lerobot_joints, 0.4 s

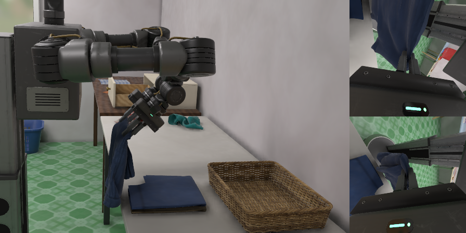R joints 96 12 -106 113 -64 44 105, 286 -69 269, -71 0 -71, -71 1 71, 6. L joints 96 16 -107 115 -66 44 -80, 289 104 269, -71 1 -70, -70 1 71, 8. Torso joints 803. Base. Camera 166 -1361 666, 21 95 -24, 98 -20 6
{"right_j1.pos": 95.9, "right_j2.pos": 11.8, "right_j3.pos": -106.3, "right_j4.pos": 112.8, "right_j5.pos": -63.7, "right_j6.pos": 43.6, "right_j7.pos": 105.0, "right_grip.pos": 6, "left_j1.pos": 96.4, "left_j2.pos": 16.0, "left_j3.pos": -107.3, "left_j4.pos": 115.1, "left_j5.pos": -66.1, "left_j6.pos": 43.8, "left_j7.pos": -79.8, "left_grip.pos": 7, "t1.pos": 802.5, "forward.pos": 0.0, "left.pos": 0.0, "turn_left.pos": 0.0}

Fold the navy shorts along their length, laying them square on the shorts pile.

{"right_j1.pos": 93.3, "right_j2.pos": 10.9, "right_j3.pos": -108.8, "right_j4.pos": 110.2, "right_j5.pos": -63.8, "right_j6.pos": 41.3, "right_j7.pos": 101.9, "right_grip.pos": 4, "left_j1.pos": 93.7, "left_j2.pos": 15.0, "left_j3.pos": -109.7, "left_j4.pos": 112.5, "left_j5.pos": -66.1, "left_j6.pos": 41.3, "left_j7.pos": -82.7, "left_grip.pos": 5, "t1.pos": 802.6, "forward.pos": 0.0, "left.pos": 0.0, "turn_left.pos": 0.0}
